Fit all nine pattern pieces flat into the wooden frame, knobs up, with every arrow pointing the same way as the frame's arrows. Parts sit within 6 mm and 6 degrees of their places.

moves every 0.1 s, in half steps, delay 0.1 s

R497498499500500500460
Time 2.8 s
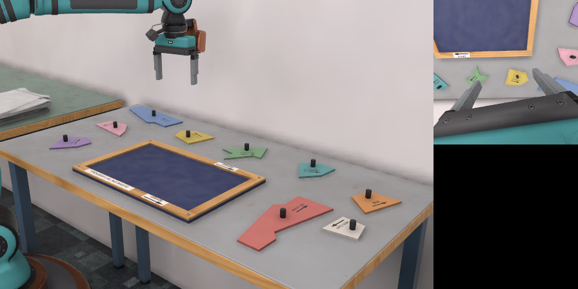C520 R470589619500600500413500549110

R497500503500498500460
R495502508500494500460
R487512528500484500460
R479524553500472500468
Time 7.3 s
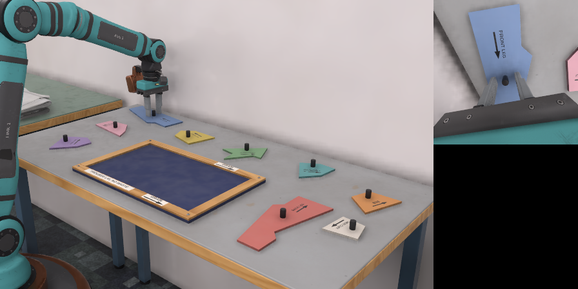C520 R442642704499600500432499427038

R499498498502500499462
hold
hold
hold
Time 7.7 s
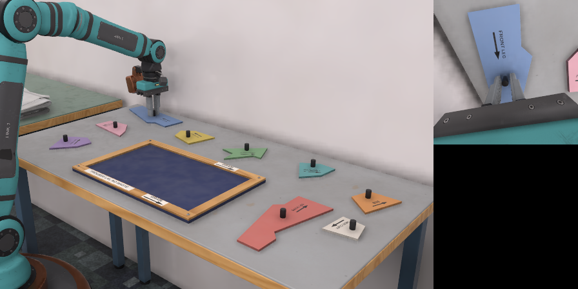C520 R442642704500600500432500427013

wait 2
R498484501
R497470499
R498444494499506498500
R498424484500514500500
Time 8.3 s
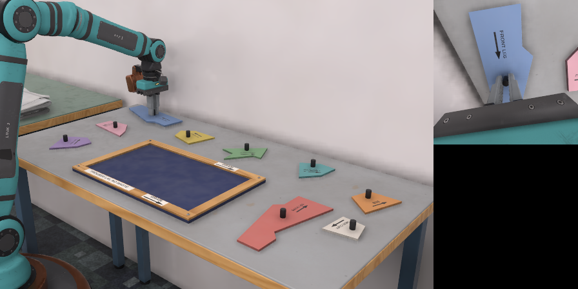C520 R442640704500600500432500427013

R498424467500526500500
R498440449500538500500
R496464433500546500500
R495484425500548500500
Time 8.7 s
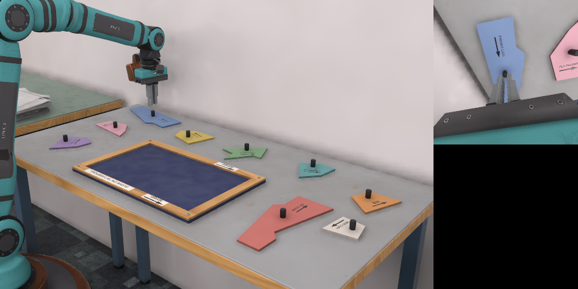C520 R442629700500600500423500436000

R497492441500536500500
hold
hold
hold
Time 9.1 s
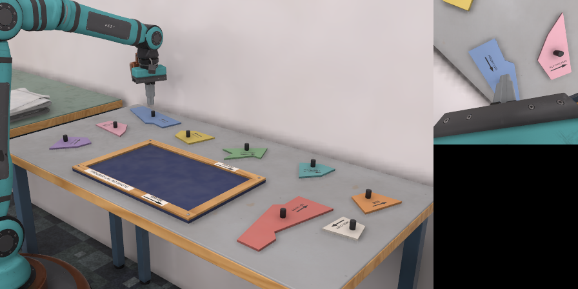C520 R441627690500600501411500454000

hold
R500502504500496500538
R498508511500492500500
R499514530500484500500
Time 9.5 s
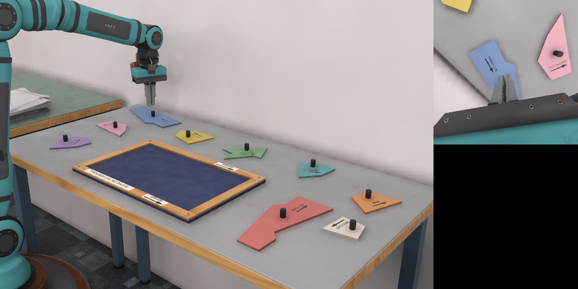C520 R441628690500600500411500454014

R499518548500476500500
R500522558500472500500
R499526556500470500500
R500522540500478500500
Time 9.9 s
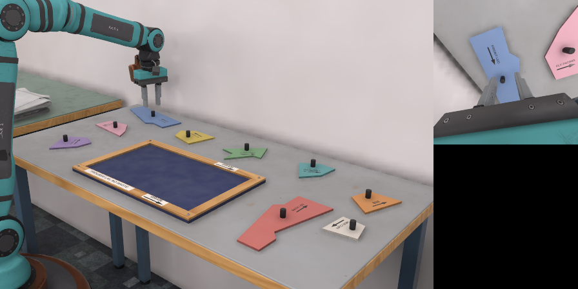C520 R442631697500600500418500443038

R498514524500486500500
hold
hold
R500498500
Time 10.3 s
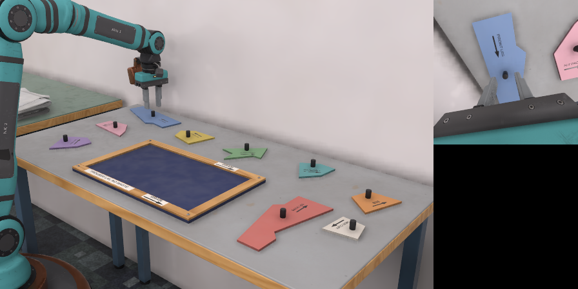C520 R441634702500600500423500436038

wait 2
R500508500
R498520501
R498534501
R497542499
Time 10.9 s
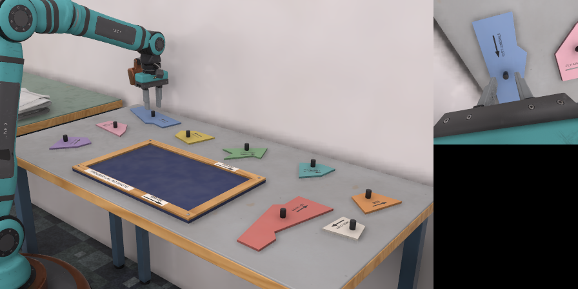C520 R442635702500600500423500436038

R499536498
R499524498
hold
hold
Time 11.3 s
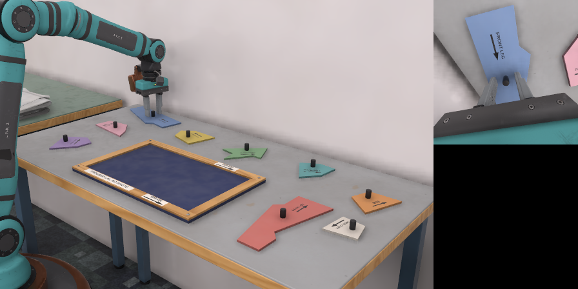C520 R442641702500600500423500436038

hold
R497498499502500499462
hold
hold
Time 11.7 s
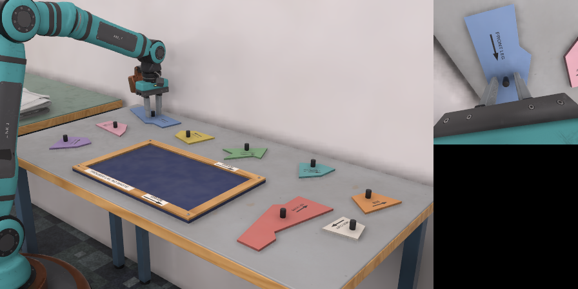C520 R442642702500600500423500436023

hold
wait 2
R499486498
R499470498
R500444494500506500500
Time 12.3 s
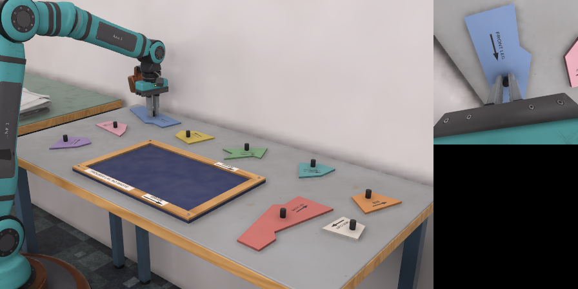C520 R442641702500600500423500436013

R499426485500512500500
R498426467500526500500
R496440448500536500500
R497462435500544500500
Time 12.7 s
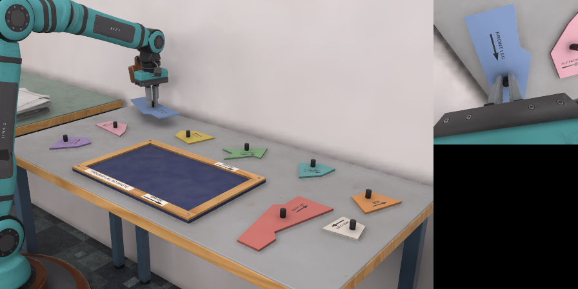C520 R442631699500600500418500443013

R496480427500548500500
R497492422500550500500
R496496420500550500500
R496496420500550500500
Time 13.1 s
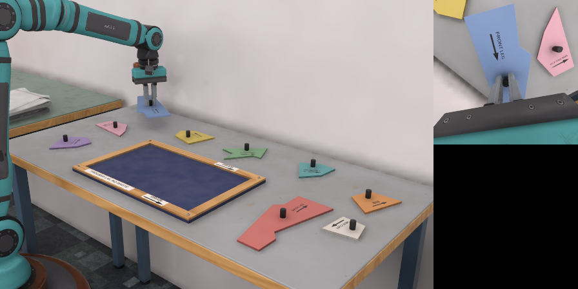C520 R441628687500600501405500468013

R497496422498550501500
R496496420497550499500
R496498420497548499500
R496496420499548498500
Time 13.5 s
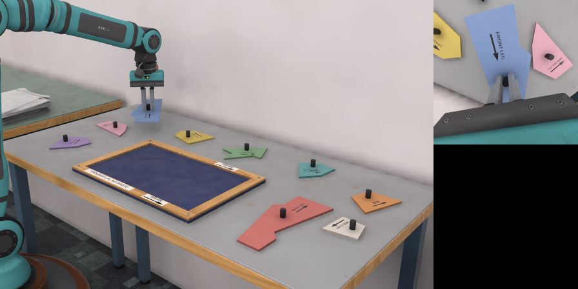C520 R441628675500600500400500496013

R497496422500550500500
R497496422500550500500
R494498421500550500500
R494496421500548500500
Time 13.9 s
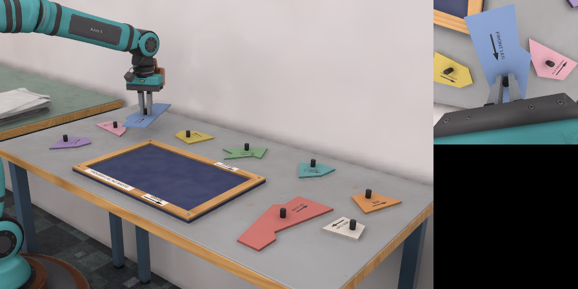C520 R441628662500600500403500524013

R494498421500550500500
R497496422500550500500
R497498422500550500500
R497496422499548498500
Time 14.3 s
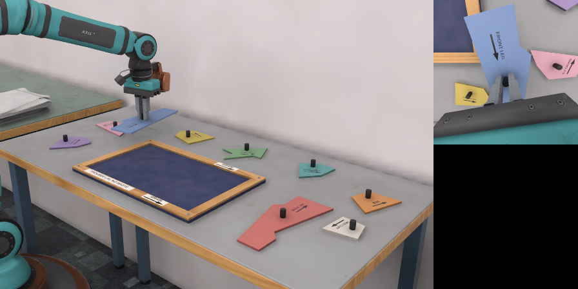C520 R440628649499600501413499550013

R496498420499548498500
R496496420499548498500
R496498420498550501500
R497496422498550501500
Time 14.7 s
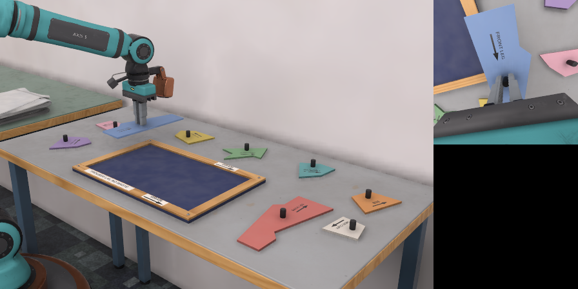C520 R440628636500600501431500572013

R497496422498550501500
R494496421500550500500
R494496421500550500500
R496498420499550498500
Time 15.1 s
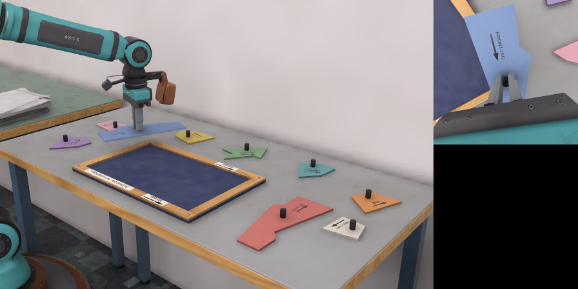C520 R439628624500600501454499589013

R496498420499548498500
R496498420499548498500
R497496422498548501500
R497498422498550501500
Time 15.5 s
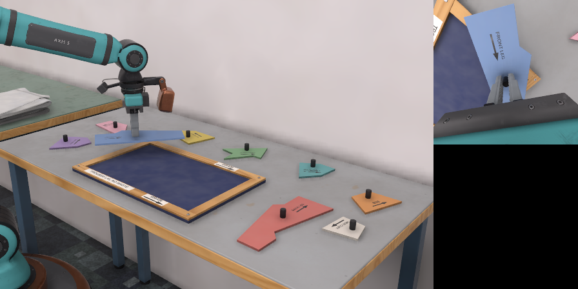C520 R439628611500600501481499598013

R497498422498550501500
R496498420500550500500
R496496420500550500500
R496496420500550500500
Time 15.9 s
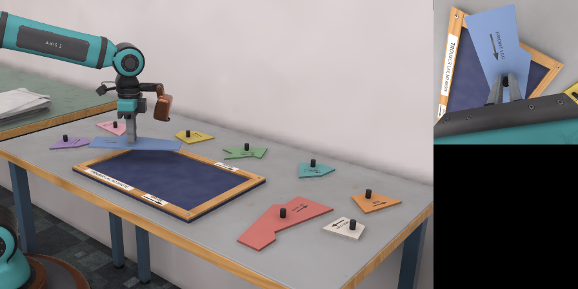C520 R439628598500600501509499600013

R497498422497550499500
R497498422497548499500
R497500422497548499500
R497512422500548500500
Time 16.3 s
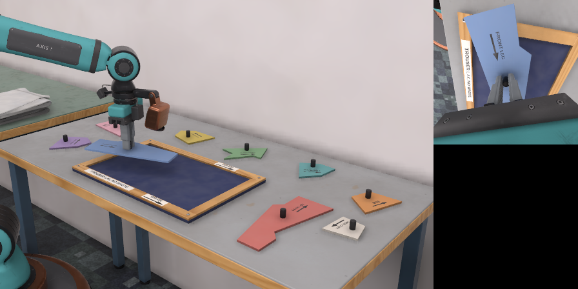C520 R438628585500600501537500593013

R496526427500548500500
R497540441500542500500
R497546458498532501500
R497536475498520501500
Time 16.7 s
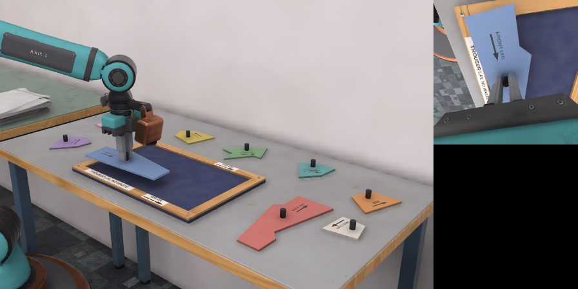C520 R438633574500600501560499580013

R498522488
R498508494
hold
R499498498
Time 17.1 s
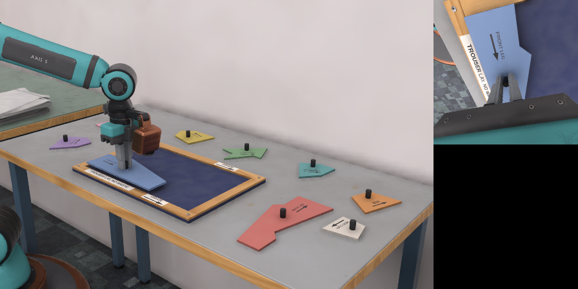C520 R438637572500600500565500576013

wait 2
R498500501
R498502501
R498506501
R500508500
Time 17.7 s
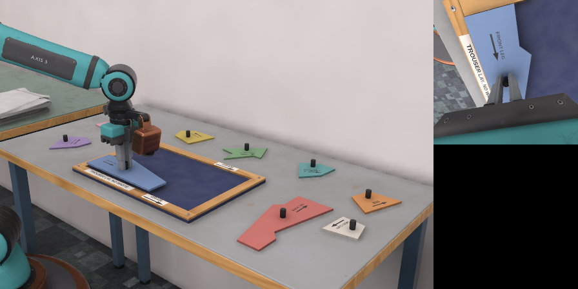C520 R438637572500600500565500576013

R497510499
R493510498
R490508497
R490504497
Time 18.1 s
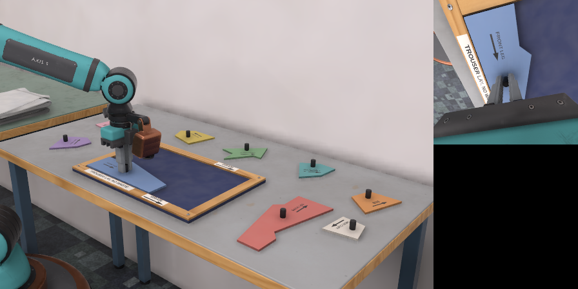C520 R438639572500600500565500576013

hold
hold
hold
R497498499500500500525
hold
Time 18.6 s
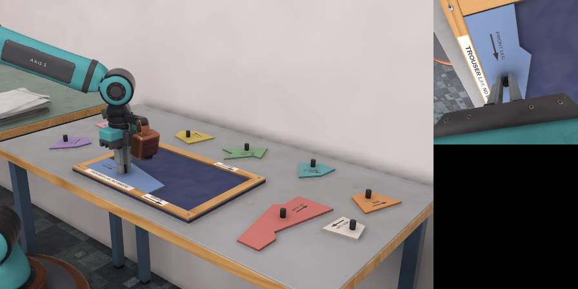C520 R437640572500600500565500576013

hold
R499500498
hold
hold
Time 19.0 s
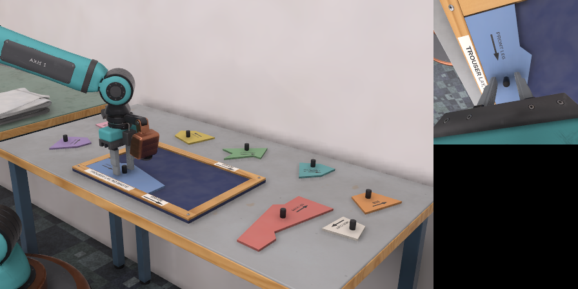C520 R437640572500600500565500576038

hold
R497490499
R499478498
R506460493500498500500
R517450487500496500500
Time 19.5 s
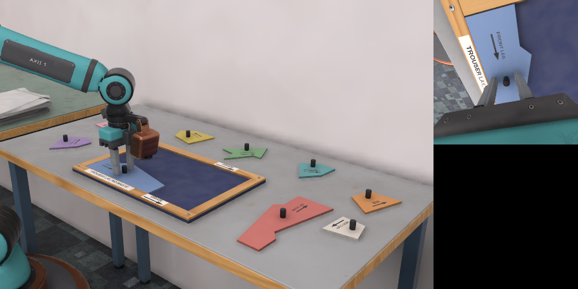C520 R437639572500600500565500576038

R545452472
R571460456500496500500
R599476439500496500500
R613488432500494500500
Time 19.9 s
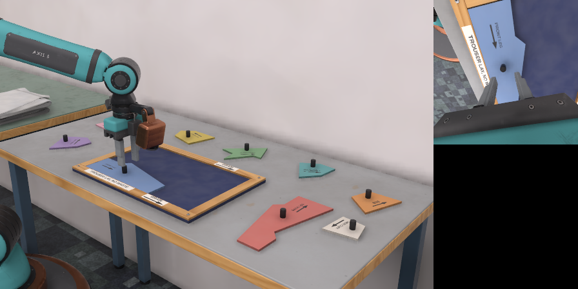C520 R443632569500600500563500578038

R622496427
R623498424500496500500
R625498423499496498500
R625498423499496498500
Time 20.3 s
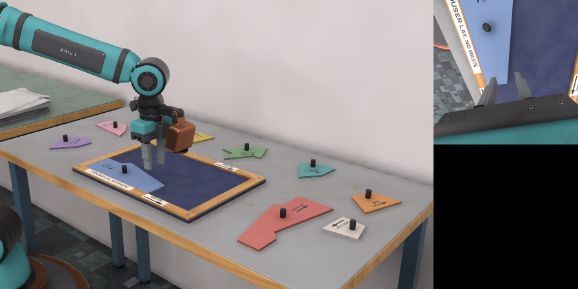C520 R462630558499600500561500579038

R624498426499494498500
R624498426
R624498426499496498500
R623498424499496498500
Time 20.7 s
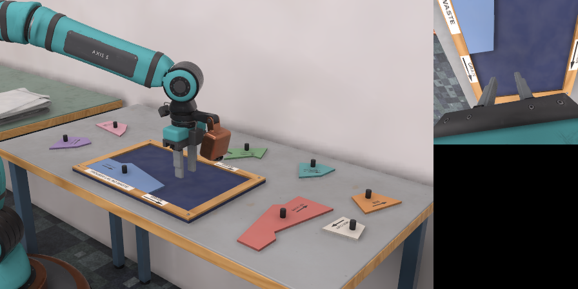C520 R483630545500600501559500581038

R623498424499496498500
R623498424500496500500
R624500426500496500500
R624500426500494500500
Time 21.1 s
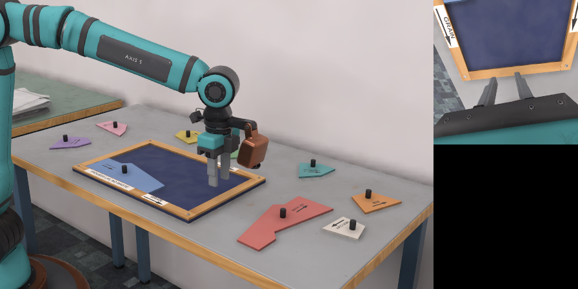C520 R503630533500600501557500582038

R622506427
R620510427499496498500
R610516433499496498500
R594518443499496498500
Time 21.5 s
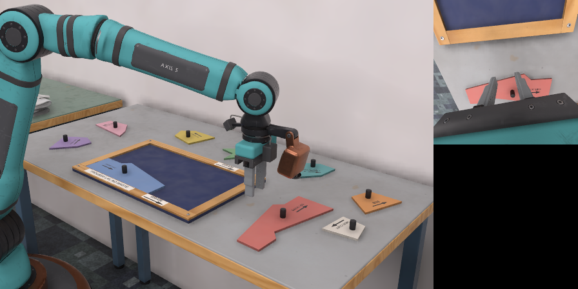C520 R524631521499600501555500584038

R564514461
R536508476
hold
hold
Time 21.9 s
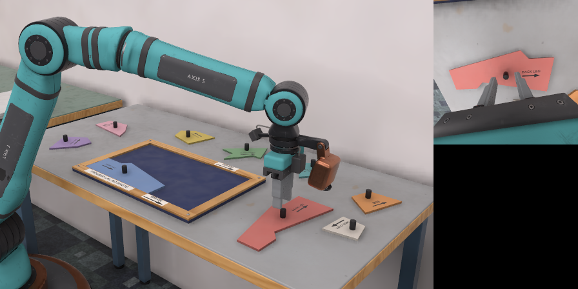C520 R537634514500600501553500585038

hold
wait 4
R496496501
hold
hold
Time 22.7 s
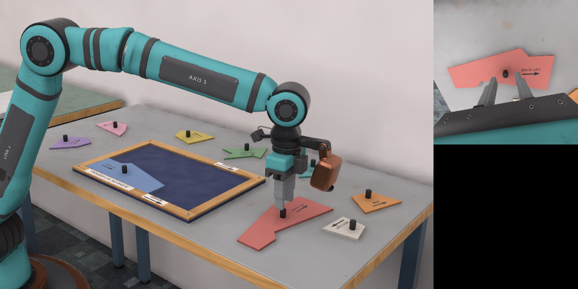C520 R538634514500600500553500585038

R497496499
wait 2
R497508499
R496518500
R496532500
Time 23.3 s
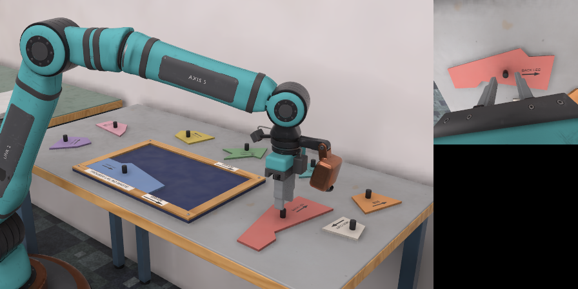C520 R537635514500600500553500585038

R496538500
R497532499
R497522499
hold
